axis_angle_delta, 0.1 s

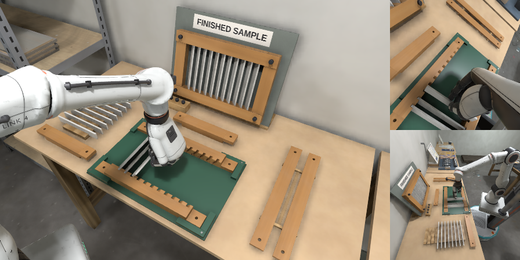R 492 213 66, -27 52 -81, 34 -74 -58, 0, tips 21 56 177, 33 77 178, 9 77 178, -14 60 80, -31 59 72. Base. Camera 283 -320 736, 40 58 -71, 82 -57 0

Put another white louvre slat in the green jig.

position: 0.0 0.3 -0.4; rotation: -0.68 -0.17 -0.71 0.5; gripper: 0.0; thumb: 0.4 3.0 -1.2; index: -0.3 -1.6 -0.6; middle: -0.1 -1.3 -0.6; ring: 0.0 0.0 0.0; little: 0.1 0.0 0.0
base: 0.0 0.0 0.0
